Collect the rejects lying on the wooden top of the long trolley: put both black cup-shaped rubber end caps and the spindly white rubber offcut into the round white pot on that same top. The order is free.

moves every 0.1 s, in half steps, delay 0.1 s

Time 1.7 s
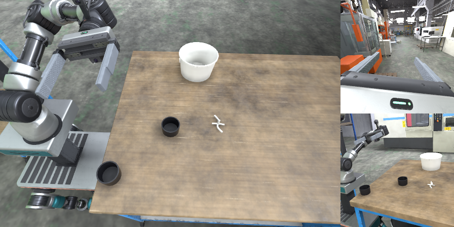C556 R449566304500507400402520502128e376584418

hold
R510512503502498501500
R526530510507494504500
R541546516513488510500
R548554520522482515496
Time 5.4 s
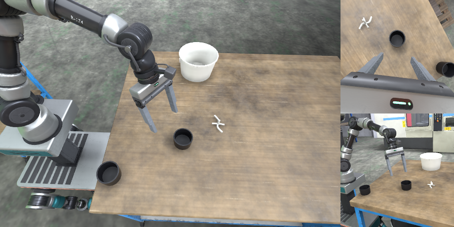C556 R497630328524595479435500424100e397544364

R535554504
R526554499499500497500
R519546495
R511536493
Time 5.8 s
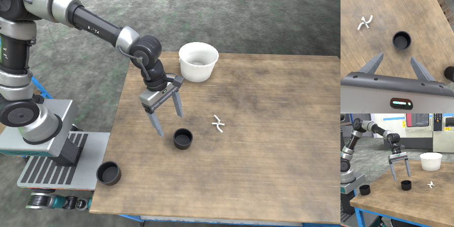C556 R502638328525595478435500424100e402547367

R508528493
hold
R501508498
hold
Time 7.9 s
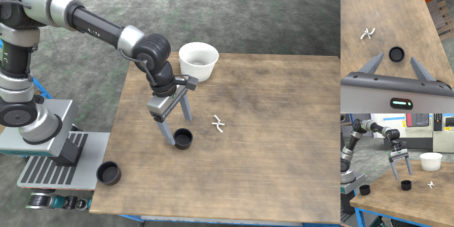C556 R510629317528594482445500416100e408548359

R518562489502500501500
R519560488
R515550490502500501500
R511538493
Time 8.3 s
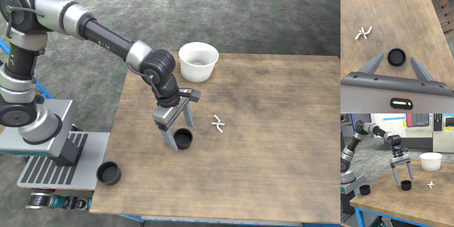C556 R512639315527595483445500416100e413551359

R506522497
hold
hold
hold
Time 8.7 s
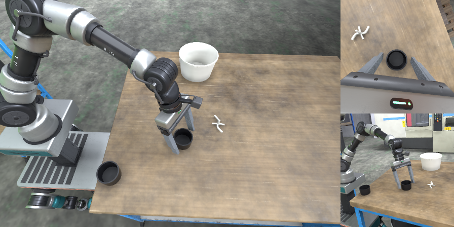C556 R513643314527595483445500416100e415554359

R500500500500500500460
R500500500500500500460
R500500500500500500460
R500500500499500502473
hold
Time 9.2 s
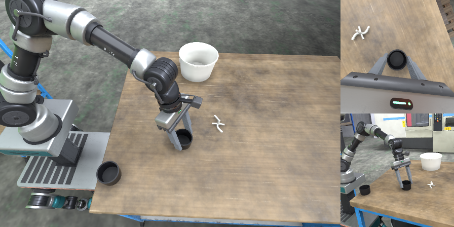C556 R514642315527595483445501416058e415553359

hold
R500504500500500500500
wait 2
R501480503
R501456510e488488493
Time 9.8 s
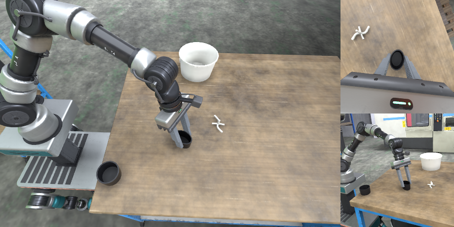C556 R513642315526595482445500416047e416554359

R507432536501498498500
R508424567501496498500
R513428595499490497500
R514436609499484497500
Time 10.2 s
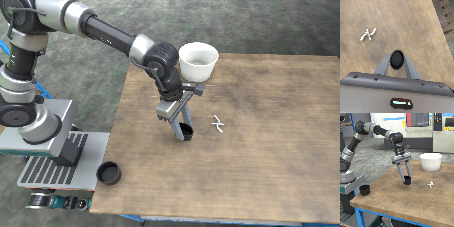C556 R514633320527595483446500416047e413552360

R514442614498480496500
R515444616498478496500
R515446619498476495500
R515450619500476496500
